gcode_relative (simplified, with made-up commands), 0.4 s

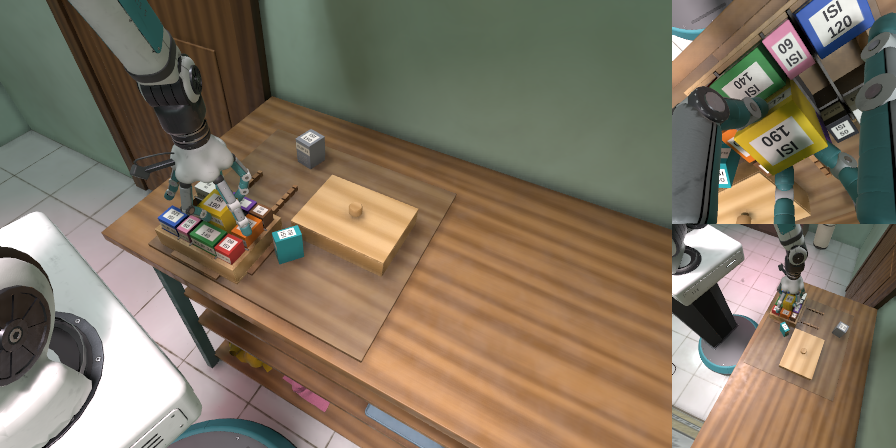R 407 242 122, 6 -2 -100, 98 22 5, 54, tips 0 -34 147, 97 -31 142, 20 28 147, -20 29 146, -90 -29 145. Base. Camera 149 -304 685, 48 46 -75, 68 -73 -1

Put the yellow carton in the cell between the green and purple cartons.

G91 G1 X6.5 Y-3.2 Z-14.8 A1.4 B2.8 C-0.1 S38.8
